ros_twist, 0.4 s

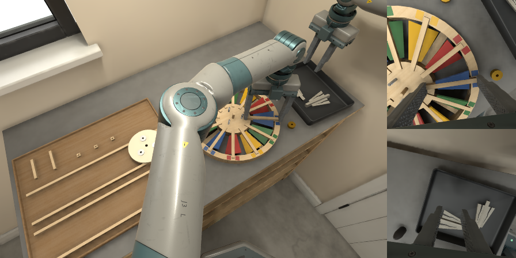R 719 -442 961, 0 0 -100, -95 -30 0, 40. L 595 -203 905, -12 5 -99, -37 -93 0, 106. Base. Camera 248 128 1549, 49 -12 -86, -28 -96 -3

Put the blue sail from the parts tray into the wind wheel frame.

right_twist: {linear: {x: -0.001, y: 0.001, z: -0.001}, angular: {x: 0.00, y: 0.00, z: 0.00}}
right_gripper: {position: 0.040}
left_twist: {linear: {x: 0.003, y: 0.001, z: -0.004}, angular: {x: -0.04, y: -0.10, z: -0.01}}
left_gripper: {position: 0.096}
cmd_vel: {linear: {x: 0.000, y: 0.000}, angular: {z: 0.000}}
